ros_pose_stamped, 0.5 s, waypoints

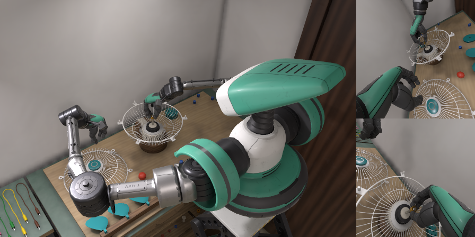R 545 0 194, 1 1 -100, 94 34 1, 8, tips 14 34 123, 23 56 125, 6 58 125, -10 43 56, -22 42 51. L 529 272 234, 0 1 -100, -50 87 1, 26, tips 15 -26 124, 24 -67 125, 6 -67 125, -10 -40 66, -21 -39 59. Base. Camera -349 637 1159, 56 -49 -67, -64 -77 4
right_pose: {position: {x: 0.5445, y: -0.0005, z: 0.1936}, orientation: {x: -0.574, y: -0.819, z: -0.005, w: 0.000}}
right_gripper: {position: 0.0083}
right_thumb: {thumb_x: 0.0137, thumb_y: 0.0337, thumb_z: 0.1234}
right_index: {index_x: 0.0233, index_y: 0.0565, index_z: 0.1254}
right_middle: {middle_x: 0.0061, middle_y: 0.0575, middle_z: 0.1250}
right_ring: {ring_x: -0.0097, ring_y: 0.0430, ring_z: 0.0560}
right_little: {little_x: -0.0219, little_y: 0.0421, little_z: 0.0508}
left_pose: {position: {x: 0.5285, y: 0.2722, z: 0.2335}, orientation: {x: 0.259, y: -0.966, z: -0.003, w: 0.002}}
left_gripper: {position: 0.0260}
left_thumb: {thumb_x: 0.0153, thumb_y: -0.0263, thumb_z: 0.1240}
left_index: {index_x: 0.0239, index_y: -0.0674, index_z: 0.1255}
left_middle: {middle_x: 0.0063, middle_y: -0.0672, middle_z: 0.1250}
left_ring: {ring_x: -0.0097, ring_y: -0.0399, ring_z: 0.0662}
left_little: {little_x: -0.0215, little_y: -0.0390, little_z: 0.0594}
base: {forward: 0.0000, left: 0.0000, turn_left: 0.000}

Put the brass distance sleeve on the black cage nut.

right_pose: {position: {x: 0.5445, y: -0.0009, z: 0.1807}, orientation: {x: -0.574, y: -0.819, z: -0.006, w: 0.000}}
right_gripper: {position: 0.0000}
right_thumb: {thumb_x: 0.0167, thumb_y: 0.0487, thumb_z: 0.1184}
right_index: {index_x: 0.0218, index_y: 0.0488, index_z: 0.1225}
right_middle: {middle_x: 0.0054, middle_y: 0.0507, middle_z: 0.1213}
right_ring: {ring_x: -0.0099, ring_y: 0.0424, ring_z: 0.0558}
right_little: {little_x: -0.0213, little_y: 0.0413, little_z: 0.0515}
left_pose: {position: {x: 0.5287, y: 0.2722, z: 0.2335}, orientation: {x: 0.259, y: -0.966, z: -0.003, w: 0.002}}
left_gripper: {position: 0.0263}
left_thumb: {thumb_x: 0.0153, thumb_y: -0.0264, thumb_z: 0.1240}
left_ring: {ring_x: -0.0097, ring_y: -0.0398, ring_z: 0.0660}
left_little: {little_x: -0.0212, little_y: -0.0391, little_z: 0.0589}
base: {forward: 0.0000, left: -0.0001, turn_left: 0.000}
